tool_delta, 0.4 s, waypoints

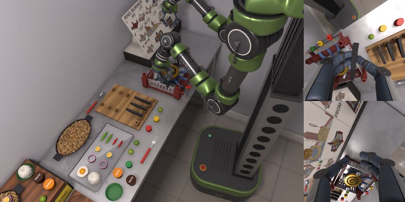R 23 940 1263, -2 100 1, 100 2 7, 25, tips 0 -21 145, 12 21 146, -12 21 147. L -22 968 855, 12 99 5, -89 12 -44, 6, tips 0 11 144, 12 -11 146, -12 -11 146. Base. Camera 2011, -7 80 59, 100 9 0

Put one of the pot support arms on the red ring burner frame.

R500500500500500500501t500500500i500500500m500501500 L486435545501502522494t500474484i500523489m500522489 B500500500
